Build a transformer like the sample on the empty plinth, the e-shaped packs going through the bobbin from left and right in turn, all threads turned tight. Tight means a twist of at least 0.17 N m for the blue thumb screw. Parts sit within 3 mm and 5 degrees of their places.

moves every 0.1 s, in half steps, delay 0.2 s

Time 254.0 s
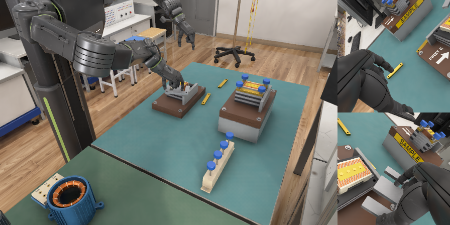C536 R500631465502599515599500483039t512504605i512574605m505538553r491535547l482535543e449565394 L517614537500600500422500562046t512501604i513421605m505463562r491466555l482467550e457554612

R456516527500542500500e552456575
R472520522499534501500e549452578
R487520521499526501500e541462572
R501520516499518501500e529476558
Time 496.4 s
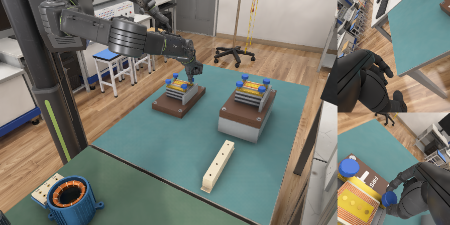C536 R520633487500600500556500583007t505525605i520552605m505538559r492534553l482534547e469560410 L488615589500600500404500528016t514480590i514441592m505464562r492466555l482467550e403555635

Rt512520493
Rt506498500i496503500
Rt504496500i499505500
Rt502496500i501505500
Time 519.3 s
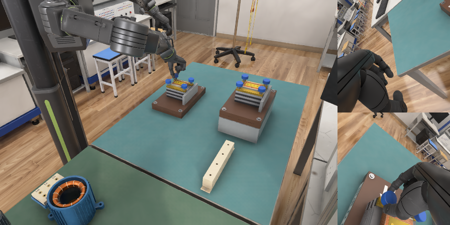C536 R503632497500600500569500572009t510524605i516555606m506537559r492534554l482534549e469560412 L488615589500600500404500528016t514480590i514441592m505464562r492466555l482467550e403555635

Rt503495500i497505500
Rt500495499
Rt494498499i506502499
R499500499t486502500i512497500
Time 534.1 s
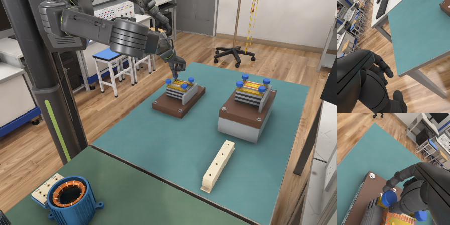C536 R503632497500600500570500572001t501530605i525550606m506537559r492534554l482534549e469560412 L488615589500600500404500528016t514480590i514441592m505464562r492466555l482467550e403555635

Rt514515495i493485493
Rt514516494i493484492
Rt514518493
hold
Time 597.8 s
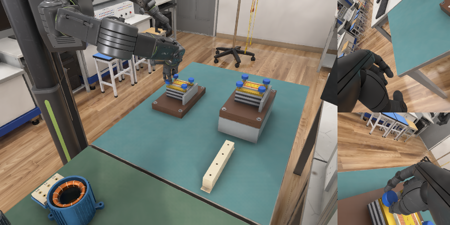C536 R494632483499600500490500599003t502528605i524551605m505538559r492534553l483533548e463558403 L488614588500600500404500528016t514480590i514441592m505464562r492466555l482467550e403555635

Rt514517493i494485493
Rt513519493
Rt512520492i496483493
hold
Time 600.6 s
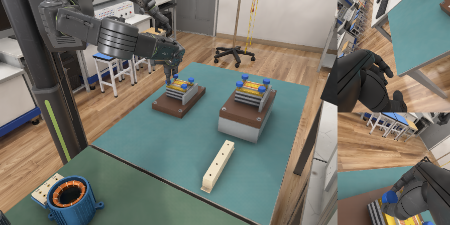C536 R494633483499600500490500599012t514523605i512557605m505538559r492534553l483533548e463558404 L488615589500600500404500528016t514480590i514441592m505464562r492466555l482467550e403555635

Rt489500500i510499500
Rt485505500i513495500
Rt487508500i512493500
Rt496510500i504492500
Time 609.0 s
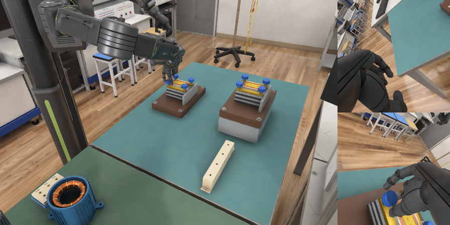C536 R494633483499600500490500599007t498526605i528554606m505538559r492534553l483533548e463558404 L488615589500600500404500528016t514480590i514441592m505464562r492466555l482467550e403555635

Rt516510498i494488495
Rt516511498i494488495
Rt515511497i493487495
Rt514513496i493486494
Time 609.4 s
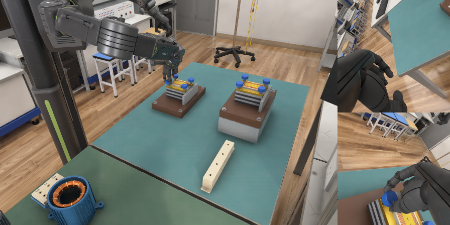C536 R494633483499600500490500599001t502530605i525550605m505538559r492534553l483533548e463558403 L488615589500600500404500528016t514480590i514441592m505464562r492466555l482467550e403555635

Rt514515494
Rt514517493i495484493
Ri495484493
Rt512519493
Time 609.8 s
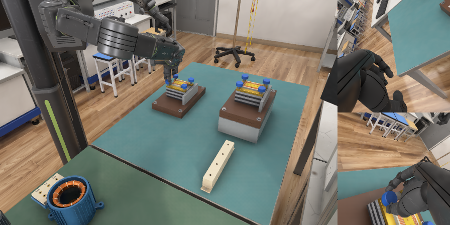C536 R494633483499600500490500599006t506526605i521553606m505538559r492534553l483533548e463558404 L488615589500600500404500528016t514480590i514441592m505464562r492466555l482467550e403555635

Rt510520492i498482493
Rt503499499i496502499
Rt502496500i497505500
Rt501496500i499505500
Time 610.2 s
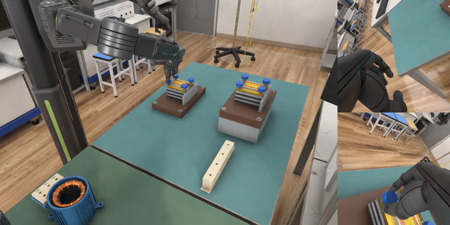C536 R494633483499600500490500599010t512524605i515555605m505538559r492534553l483533548e463558404 L488615589500600500404500528016t514480590i514441592m505464562r492466555l482467550e403555635

Rt496498500i504503500
Rt490501500i510499500
Rt486505500i514495500
Rt487507500i512493500
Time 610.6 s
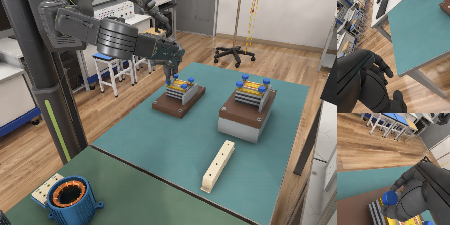C536 R494633483499600500490500599016t511520605i515561605m505538559r492534553l483533548e463558403 L488614589500600500404500528016t514480590i514441592m505464562r492466555l482467550e403555635

Rt496509499i505491499
Rt507514498i496487497
Rt514517497i491483494
Rt516512498i492487495
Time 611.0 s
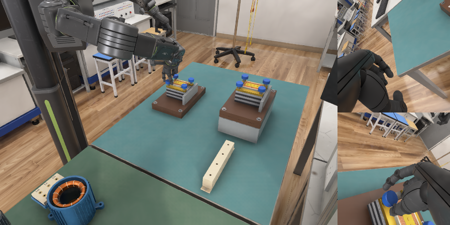C536 R494633483499600500490500599004t499528605i527552605m505538559r492534553l483533548e463558403 L488615589500600500404500528016t514480590i514441592m505464562r492466555l482467550e403555635

hold
Rt515512497i493487495
Rt515514496i493487494
Rt514516494i493486493
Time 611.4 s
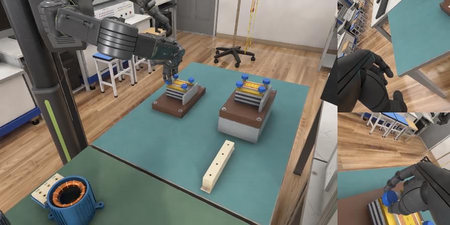C536 R494633483499600500490500599004t503528605i524550605m505538559r492534553l483533548e463558403 L488615588500600500404500528016t514480590i514441592m505464562r492466555l482467550e403555635

Rt514517493
Ri495484493
Rt512520492
hold
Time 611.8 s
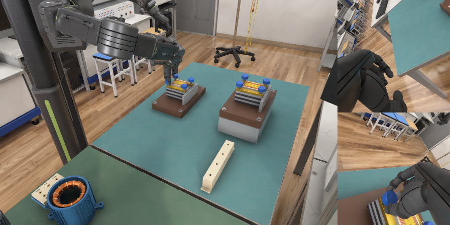C536 R494633483499600500490500599008t508525605i520554605m505538559r492534553l483533548e463558404 L488615589500600500404500528016t514480590i514441592m505464562r492466555l482467550e403555635

Rt503500499i496501500
Rt501498499i496504500
Rt501496500i497505500
Rt498497500i501504500
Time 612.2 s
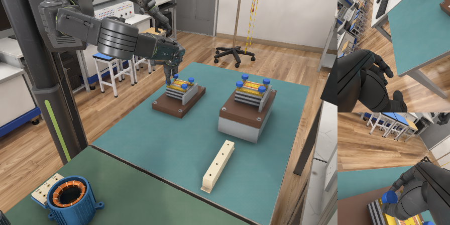C536 R494633483499600500490500599012t513523605i514557605m505538559r492534553l483533548e463558404 L488615589500600500404500528016t514480590i514441592m505464562r492466555l482467550e403555635

Rt492499500i508501500
Rt487503500i513497500
Rt486507500i514493500
Rt492509500i508492500
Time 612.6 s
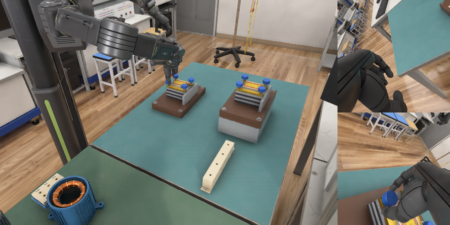C536 R494633483499600500490500599016t509520604i517560605m505538559r492534553l483533548e463558403 L488615589500600500404500528016t514480590i514441592m505464562r492466555l482467550e403555635

Rt502512499i499489498
Rt512516498i492484495
Rt514517496i490483493
Rt516510498i493488495
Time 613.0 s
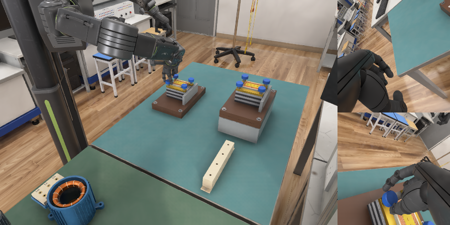C536 R494633483499600500490500599001t500530604i526550605m505538559r492534553l483533548e463558404 L488615589500600500404500528016t514480590i514441592m505464562r492466555l482467550e403555635

Rt516511498
Rt516513497i495487495
Rt514515495i493486494
Rt514516494i493485493
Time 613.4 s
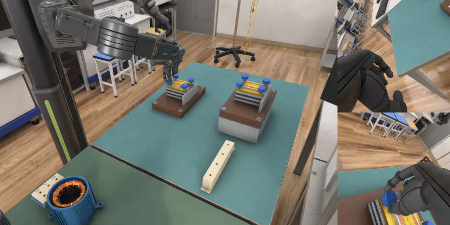C536 R494633483499600500490500599004t503528605i524551605m505538559r492534553l483533548e463558404 L488615589500600500404500528016t514480590i514441592m505464562r492466555l482467550e403555635

Rt514518493
Ri496483493
Rt512520492
hold
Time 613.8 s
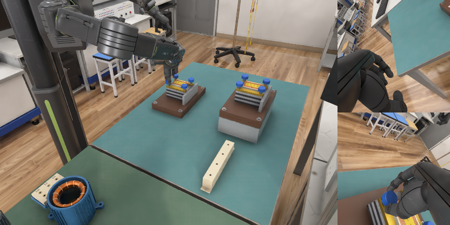C536 R494633483499600500490500599008t508525605i518554605m505538559r492534553l483533548e463558404 L488615589500600500404500528016t514480590i514441592m505464562r492466555l482467550e403555635

Rt503499499i498502500
Rt501496499i499505500
Rt499496500i500505500
Rt494498500i505503500
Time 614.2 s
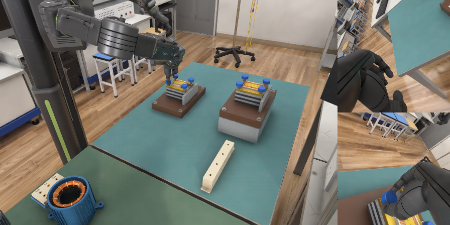C536 R494633483499600500490500599012t514523605i513557605m505538559r492534553l483533548e463558404 L488615589500600500404500528016t514480590i514441592m505464562r492466555l482467550e403555635

Rt488501500i511499500
Rt485506500i514494500
Rt489508500i510492500
Rt498510500i502490499
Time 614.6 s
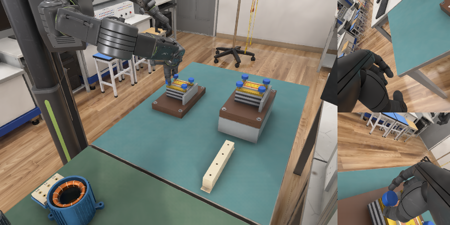C536 R494633483499600500490500599015t506521604i521560605m505538559r492534553l483533548e463558403 L488615589500600500404500528016t514480590i514441592m505464562r492466555l482467550e403555635

Rt508515499i494486497
Rt514517497i491483494
Rt516512498i493487495
hold
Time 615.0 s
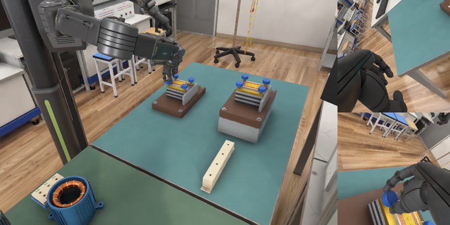C536 R494633483499600500490500599002t500529605i525550605m505538559r492534553l483533548e463558403 L488615588500600500404500528016t514480590i514441592m505464562r492466555l482467550e403555635

Rt516512497
Rt515514496i493487494
Rt515516494i493486493
Rt514517493i493485493
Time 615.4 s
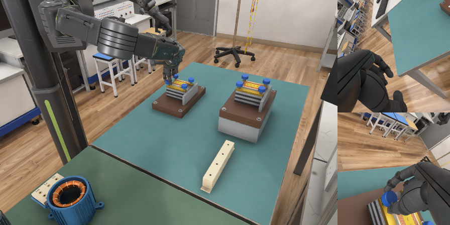C536 R494633483499600500490500599004t503527605i524551605m505538559r492534553l483533548e463558404 L488615589500600500404500528016t514480590i514441592m505464562r492466555l482467550e403555635

Rt512519492
Rt511520492
hold
Rt502500500i497501500
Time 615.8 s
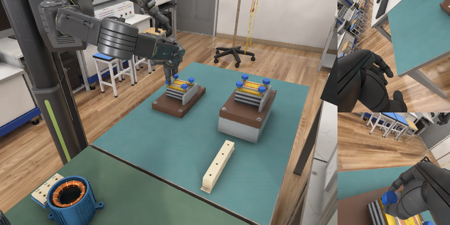C536 R494633483499600500490500599010t511524605i515555605m505538559r492534553l483533548e463558404 L488615589500600500404500528016t514480590i514441592m505464562r492466555l482467550e403555635

Rt501497500i497504500
Rt501496500i498505500
Rt498497500i503503500
Rt491500500i509500500
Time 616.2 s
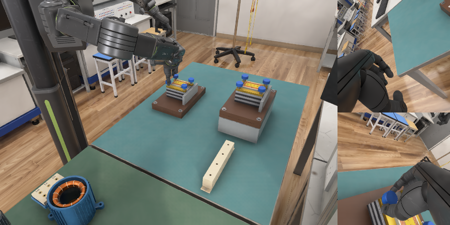C536 R494633483499600500490500599013t513522605i512558605m505538559r492534553l483533548e463558403 L488614589500600500404500528016t514480590i514441592m505464562r492466555l482467550e403555635

Rt486504500i513496500
Rt486507499i512493499
Rt494509499i506492499
Rt505513499i498488498
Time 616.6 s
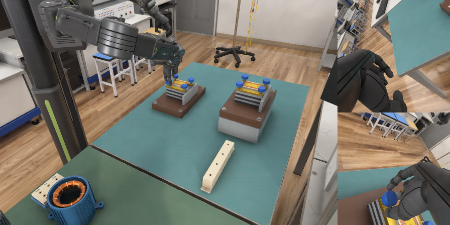C536 R494633483499600500490500599013t502522605i523558606m505538559r492534553l483533548e463558403 L488615589500600500404500528016t514480590i514441592m505464562r492466555l482467550e403555635

Rt513517498i492484496
Rt514517497i491484494
R497500500t516511498i493488495
Rt516512497
